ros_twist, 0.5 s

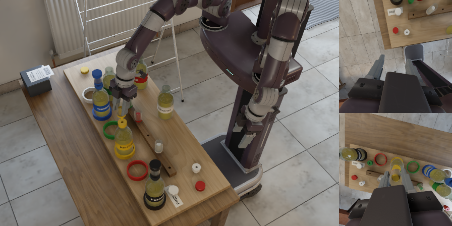R 612 4 308, 24 10 -97, 39 -92 0, 33. L 305 347 336, 19 -8 -98, -35 -94 1, 60. Base. Camera 985 925 1478, -35 -54 -77, -86 51 4

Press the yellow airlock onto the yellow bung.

right_twist: {linear: {x: -0.001, y: -0.001, z: -0.023}, angular: {x: 0.00, y: 0.00, z: -0.02}}
right_gripper: {position: 0.000}
left_twist: {linear: {x: 0.000, y: 0.000, z: 0.000}, angular: {x: 0.00, y: 0.00, z: 0.00}}
left_gripper: {position: 0.060}
cmd_vel: {linear: {x: 0.000, y: 0.000}, angular: {z: 0.000}}
